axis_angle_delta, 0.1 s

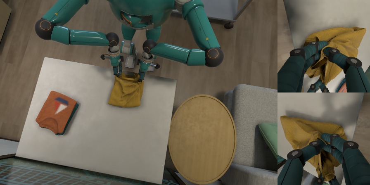R 432 -61 61, 47 13 -87, -88 0 -48, 0, tips 0 -4 145, 12 3 147, -12 4 147. L 435 75 60, 47 -11 -88, 88 1 47, 0, tips 0 7 145, 12 -1 146, -12 -6 147. Base. Camera 756 128 1179, -20 -4 -98, -17 98 -1

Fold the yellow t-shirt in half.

right position: -0.7 0.0 -1.2; rotation: -0.07 -1.00 0.00 2.1; gripper: 0.0; thumb: 0.0 3.0 -2.1; index: 0.0 -2.6 -1.6; middle: 0.0 -2.6 -1.5
left position: -0.6 0.1 -1.0; rotation: -0.07 -1.00 0.00 2.1; thumb: 0.0 -3.1 -2.1; index: 0.0 2.4 -1.5; middle: 0.0 2.7 -1.5
base: 0.0 0.0 0.0
